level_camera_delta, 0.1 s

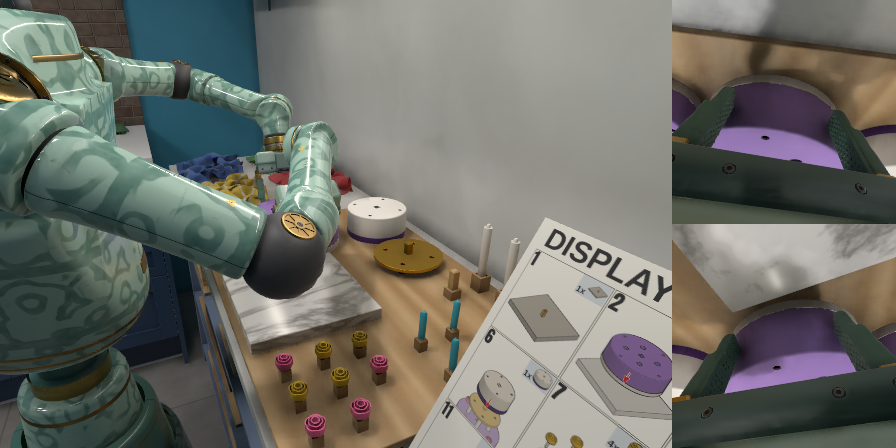R -64 367 767, -11 94 34, -95 0 -30, 91. L -120 366 949, 11 93 -35, 96 0 29, 91. Base. Camera 431, 0 40 91, 100 1 0

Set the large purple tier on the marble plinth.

R498491504501500500499 L501492496499500500499 B500500500
